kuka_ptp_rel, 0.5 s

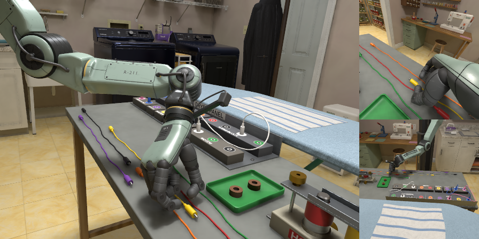R joints 85 32 58 -43 -92 131, -24 -634 13, -18 -39 -91, -89 46 -2, 13, tips 22 34 129, 23 79 130, 8 52 90, -13 49 80. Torso joints 684. Base. Camera -463 -716 329, 93 22 -31, 25 -97 6

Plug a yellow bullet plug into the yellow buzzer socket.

PTP_REL {A1 -0.11, A2 6.05, A3 -13.35, A4 -0.72, A5 1.38, A6 8.43}
GRIP(9.9)
SET_thumb({thumb_x 0.2, thumb_y -2.0, thumb_z 0.0})
SET_index({index_x 0.5, index_y -3.5, index_z -0.1})
SET_middle({middle_x 0.0, middle_y 0.5, middle_z -0.3})
SET_ring({ring_x 0.0, ring_y -1.0, ring_z -0.1})
